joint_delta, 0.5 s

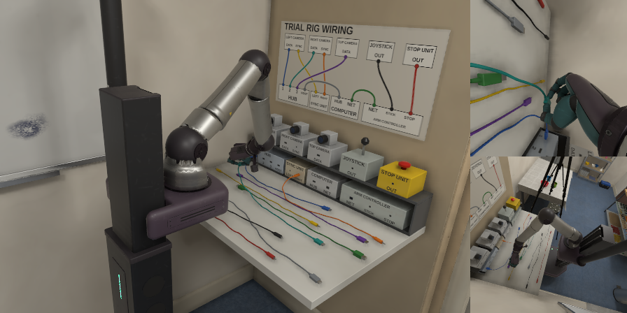R joints -11 56 9 95 -98 -45 -21, 528 312 71, 53 45 -72, -64 77 0, 5, tips 18 31 108, 19 58 109, 7 45 63, -10 43 56, -22 42 50. Torso joints 723. Base. Camera -447 -806 683, 60 71 -36, 77 -64 4

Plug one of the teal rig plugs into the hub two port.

R466494538507841665381495t501523485i506474479m500500500r499500500l500500500 B500500500
